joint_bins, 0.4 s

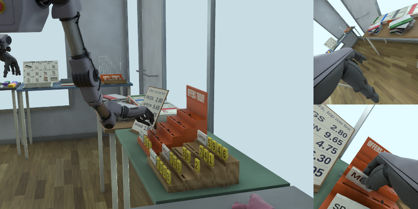R joints 15 3 31 -99 -56 138, 518 -411 114, 35 -52 -78, 34 -71 62, 0, tips 14 38 123, 21 53 126, 5 53 125, -12 43 56, -28 40 51. L joints 24 24 90 24 -77 0, 593 425 346, 0 0 -100, -100 0 0, 96, tips 15 12 123, 26 -105 124, 5 -106 125, -16 -106 122, -40 -102 103. Torso joints 715. Base. Camera -1168 -868 547, 95 24 -19, 24 -97 -2

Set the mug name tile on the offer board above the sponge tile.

121 128 135 126 136 131 0 128 128 128 128 128 128 128 128 128 128 128 128 128 128 128 128 128 128 128 128 128 255 128 128 128 128 128 128 128 128 128 128 128 128 128 128 128 128 128 128 128
